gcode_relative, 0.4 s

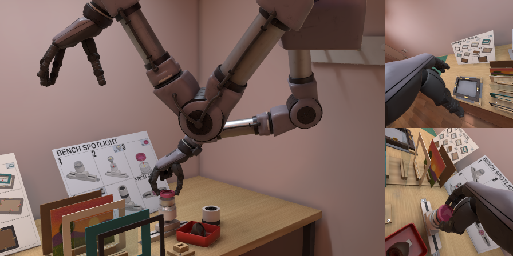R 391 -345 144, 2 0 -100, 99 10 2, 43, tips 15 17 124, 23 75 125, 5 75 125, -12 42 56, -28 39 51. L 511 93 533, 0 0 -100, -100 0 0, 96, tips 15 12 123, 26 -105 124, 5 -106 125, -16 -106 122, -40 -102 103. Base. Camera 118 1152 632, 12 -97 -19, -99 -13 -1

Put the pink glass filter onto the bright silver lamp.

T1 G91 G1 X0.1 Y0.3 Z-1.5 A0.1 B0.2 C-0.2 S28.8
